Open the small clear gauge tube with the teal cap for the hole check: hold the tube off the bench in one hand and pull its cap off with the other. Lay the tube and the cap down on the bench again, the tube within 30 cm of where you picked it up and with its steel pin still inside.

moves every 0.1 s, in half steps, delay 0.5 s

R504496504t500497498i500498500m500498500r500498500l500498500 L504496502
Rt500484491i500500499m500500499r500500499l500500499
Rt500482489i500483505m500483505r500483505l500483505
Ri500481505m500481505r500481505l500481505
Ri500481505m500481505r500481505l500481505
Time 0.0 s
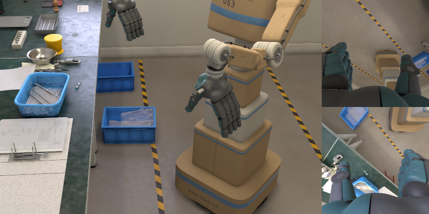C534 R455717749501600500577499437156t500404681i543593684m514593684r486593684l457593684e483656826 L550729579501600500423501564156t500597680i543407683m514407683r486407683l457407683e607689632

Ri500481504m500481504r500481504l500481504
Ri500481503m500481503r500481503l500481503
Ri500481502m500481502r500481502l500481502
Ri500481501m500481501r500481501l500481501
Ri500481500m500481500r500481500l500481500
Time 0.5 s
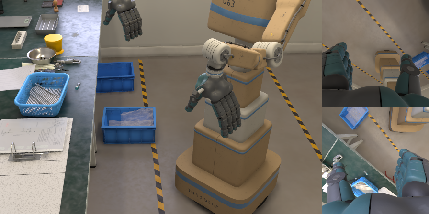C534 R455717749501600500577499437156t500388671i543575688m514575688r486575688l457575688e483656826 L550729579501600500423501564156t500597680i543407683m514407683r486407683l457407683e607689632

Ri500481499m500481499r500481499l500481499
Ri500481498m500481498r500481498l500481498
Ri500481497m500481497r500481497l500481497
Ri500482496m500482496r500482496l500482496
Ri500482496m500482496r500482496l500482496
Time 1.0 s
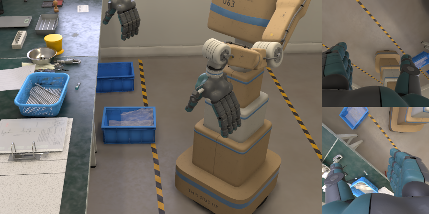C534 R455717749501600500577499437139t500386670i543551691m514551691r486551691l457551691e483656826 L550729579501600500423501564156t500597680i543407683m514407683r486407683l457407683e607689632

R504494504i500482495m500482495r500482495l500482495
R506492506i500483494m500483494r500483494l500483494
R508492506i500487494m500487494r500487494l500487494
Ri500491495m500491495r500491495l500491495
R504494504i500493495m500493495r500493495l500493495
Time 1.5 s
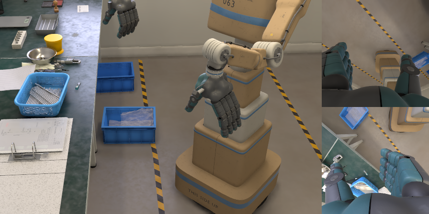C534 R455717749501600500577499437111t500386670i543523688m514523688r486523688l457523688e483656826 L550729579501600500423501564156t500597680i543407683m514407683r486407683l457407683e607689632

Ri500494496m500494496r500494496l500494496
Ri500495496m500495496r500495496l500495496
R504496504i500496496m500496496r500496496l500496496
R506498504i500496496m500496496r500496496l500496496
R508500502498498496500i500496496m500496496r500496496l500496496
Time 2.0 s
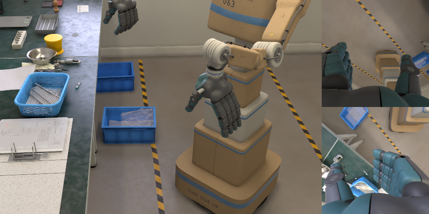C534 R455717749501600500577499437091t500386670i543503680m514503680r486503680l457503680e483654827 L550729579501600500423501564156t500597680i543407683m514407683r486407683l457407683e607689632

R512502497496498492500i500497496m500497496r500497496l500497496
R516504495493498490500i500497496m500497496r500497496l500497496
R520506493491496488500i500497495m500497495r500497495l500497495
R523508491489496485500i500497495m500497495r500497495l500497495
R527510486487496483500
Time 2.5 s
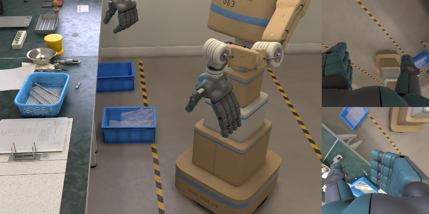C534 R456717749502600500578498437083t500386670i543495674m514495674r486495674l457495674e483654827 L550729579501600500423501564156t500597680i543407683m514407683r486407683l457407683e607689632

R529510484485496481500
R531508480483496479500
R531506478479496477500
R533506474476496475500
R532504472472498474500
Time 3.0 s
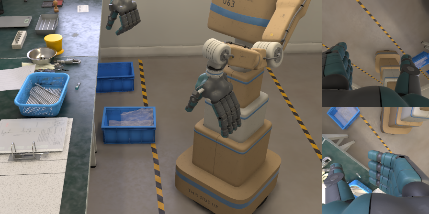C534 R461720745516598492578482440078t500386670i543490667m514490667r486490667l457490667e484657827 L550729579501600500423501564156t500597680i543407683m514407683r486407683l457407683e607689632

R530498468468500474500
R526494466466502474500
R520490465464504474500
R512486463460508474500
R504482462456512475500
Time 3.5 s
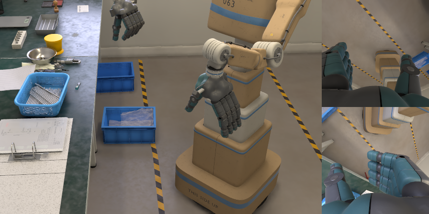C534 R469723738538588473573453450078t500386670i543490666m514490666r486490666l457490666e486664828 L550729579501600500423501564156t500597680i543407683m514407683r486407683l457407683e607689632

R492478464455516477500
R478476469455522479500
R464476474455528481500
R453476481453534481500
R437476486453540483500
